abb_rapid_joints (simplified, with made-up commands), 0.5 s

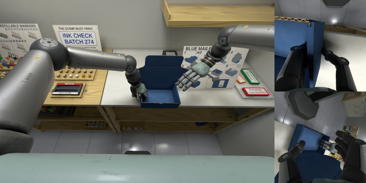R joints 111 44 -134 82 -62 63 2, 495 -256 192, -41 57 -71, -41 58 71, 85, tips 0 -53 145, 23 50 147, 0 50 147, -23 50 147. L joints 89 12 -115 86 -53 3 75, 528 -21 24, 1 -21 -98, 0 98 -21, 5, tips 0 11 143, 23 -12 146, 0 -12 146, -23 -12 146. Torso joints 755. Base. Head 1 55. Camera 128 -1 670, 57 1 -82, 1 -100 0
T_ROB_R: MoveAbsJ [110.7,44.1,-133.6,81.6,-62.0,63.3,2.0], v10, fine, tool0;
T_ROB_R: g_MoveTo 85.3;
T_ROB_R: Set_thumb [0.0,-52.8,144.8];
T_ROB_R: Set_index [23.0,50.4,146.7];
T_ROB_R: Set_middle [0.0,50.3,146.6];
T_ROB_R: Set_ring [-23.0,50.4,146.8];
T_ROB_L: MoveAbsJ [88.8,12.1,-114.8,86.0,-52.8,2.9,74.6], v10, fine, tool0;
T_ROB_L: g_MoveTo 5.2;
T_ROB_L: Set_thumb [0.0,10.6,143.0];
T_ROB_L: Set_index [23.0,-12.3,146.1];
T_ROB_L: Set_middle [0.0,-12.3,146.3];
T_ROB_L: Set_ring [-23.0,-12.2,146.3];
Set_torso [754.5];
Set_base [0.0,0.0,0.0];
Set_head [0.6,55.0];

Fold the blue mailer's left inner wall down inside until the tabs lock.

T_ROB_R: Set_thumb [0.0,-52.7,145.3];
T_ROB_R: Set_index [23.0,50.9,146.7];
T_ROB_R: Set_middle [0.0,49.8,146.6];
T_ROB_R: Set_ring [-23.0,50.9,146.8];
T_ROB_L: MoveAbsJ [88.8,12.1,-114.8,85.9,-52.9,2.9,74.6], v10, fine, tool0;
T_ROB_L: g_MoveTo 26.8;
T_ROB_L: Set_thumb [0.0,25.0,143.8];
T_ROB_L: Set_index [23.0,-23.7,145.9];
T_ROB_L: Set_middle [0.0,-23.7,146.1];
T_ROB_L: Set_ring [-23.0,-23.7,146.0];
